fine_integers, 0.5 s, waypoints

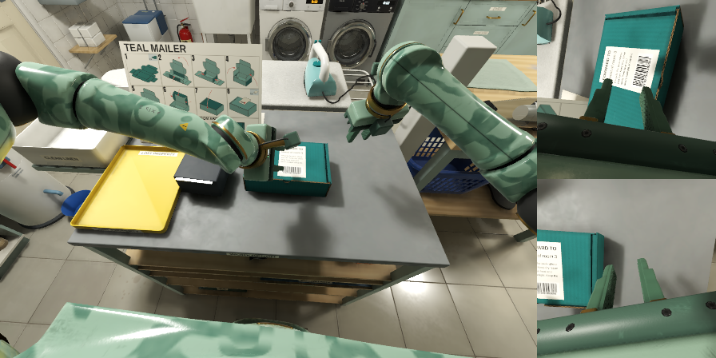R 572 -174 152, 32 2 -95, 29 -95 7, 30. L 490 21 133, 57 -39 -73, -79 -2 -61, 38. Base. Head 6 53. Camera 133 7 525, 59 7 -80, 11 -99 0
57214,-17448,15158,30381,4714,4976,3002,48969,2145,13285,-18408,20601,-10672,3784,0,0,0,1118,9300

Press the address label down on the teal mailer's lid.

57649,-11489,14117,30813,3200,4616,3002,49842,13272,16932,-19677,19469,-9247,5906,-3,-3,-3,1118,9298
